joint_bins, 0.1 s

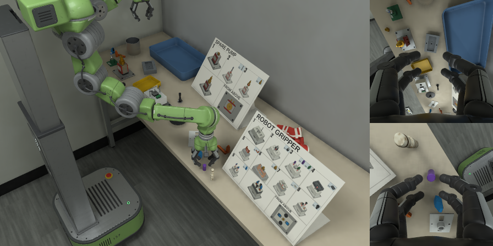R joints 50 -3 49 48 141 116 -52, 367 -538 38, -1 0 -100, -81 59 1, 29, tips 18 -23 146, 18 23 147, -18 23 147, -18 -23 146. L joints 10 22 75 22 105 165 -100, 586 287 321, 0 0 -100, 97 -26 0, 40, tips 18 28 146, 18 -28 146, -18 -28 146, -18 28 147. Torso joints 796. Base. Camera -256 -1252 1124, 43 60 -68, 81 -59 -1

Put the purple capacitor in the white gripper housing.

128 129 127 127 128 127 128 59 128 128 128 128 128 128 128 128 128 128 128 128 128 128 128 128 128 128 128 80 128 128 128 128 128 128 128 128 128 128 128 128 128 128 128 128
